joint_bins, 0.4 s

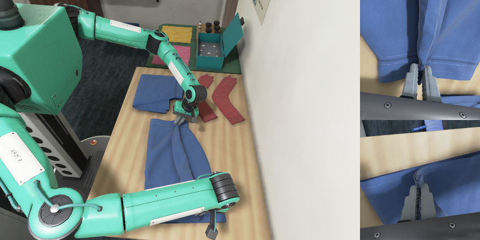R joints 82 40 -92 61 -89 92 -75, 697 -385 86, -20 -2 -98, -97 -10 20, 5. L joints 72 16 -86 73 92 -94 -27, 585 33 39, -36 -3 -93, -93 -8 36, 8. Torso joints 639. Base. Camera 630 -578 804, -4 63 -77, 100 9 3

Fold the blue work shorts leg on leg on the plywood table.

119 104 128 84 127 120 108 0 127 126 128 123 130 127 124 10 128 128 128 128
